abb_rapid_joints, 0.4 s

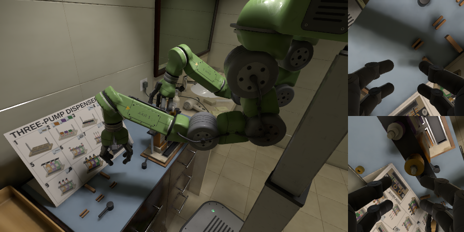R joints -49 -4 82 45 132 129 16, 427 191 255, 23 23 -95, -95 26 -17, 37, tips 19 -26 147, 18 27 147, -18 27 146, -18 -27 146. L joints 35 -29 87 50 52 -138 -105, 393 418 132, 0 0 -100, 53 85 0, 33, tips 18 25 147, 18 -25 146, -18 -25 147, -18 25 146. Torso joints 765. Base. Camera -80 652 650, 56 -64 -52, -72 -69 8
T_ROB_R: MoveAbsJ [-48.9,-4.5,81.9,44.5,132.3,129.1,15.9], vmax, fine, tool0;
T_ROB_R: g_MoveTo 37.0;
T_ROB_R: Set_thumb [18.5,-26.1,146.6];
T_ROB_R: Set_index [18.4,27.0,146.7];
T_ROB_R: Set_middle [-18.4,27.2,146.3];
T_ROB_R: Set_ring [-18.4,-27.3,146.3];
T_ROB_L: MoveAbsJ [35.1,-29.2,87.2,49.8,52.4,-137.8,-105.0], vmax, fine, tool0;
T_ROB_L: g_MoveTo 33.2;
T_ROB_L: Set_thumb [18.4,24.6,146.6];
T_ROB_L: Set_index [18.4,-24.7,146.4];
T_ROB_L: Set_middle [-18.4,-24.7,146.7];
T_ROB_L: Set_ring [-18.4,25.1,146.4];
Set_torso [765.1];
Set_base [0.0,0.0,0.0];

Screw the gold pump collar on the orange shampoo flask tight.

T_ROB_R: MoveAbsJ [-48.7,-1.6,86.5,32.6,132.2,129.9,-23.0], vmax, fine, tool0;
T_ROB_R: g_MoveTo 28.2;
T_ROB_R: Set_thumb [18.5,-25.6,147.0];
T_ROB_R: Set_index [18.4,25.5,146.9];
T_ROB_R: Set_middle [-18.4,25.2,146.5];
T_ROB_R: Set_ring [-18.4,-25.3,146.5];
T_ROB_L: g_MoveTo 33.7;
T_ROB_L: Set_thumb [18.4,25.0,146.5];
T_ROB_L: Set_index [18.4,-24.6,146.7];
T_ROB_L: Set_middle [-18.4,-24.5,146.6];
T_ROB_L: Set_ring [-18.4,25.7,146.4];
